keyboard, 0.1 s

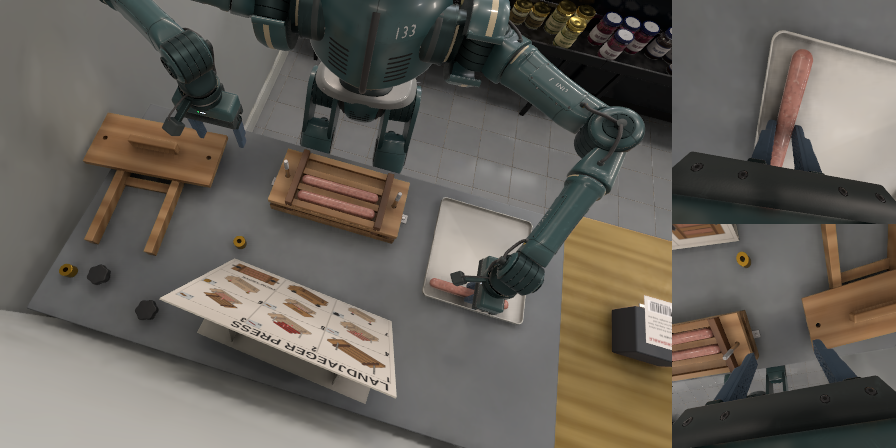R -207 633 435, 1 100 1, -97 0 24, 78. L 366 808 141, 0 100 0, 30 0 96, 23. Base. Camera 835, 5 93 36, 100 -6 0

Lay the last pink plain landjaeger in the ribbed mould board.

L> a1 r15 w2 x2
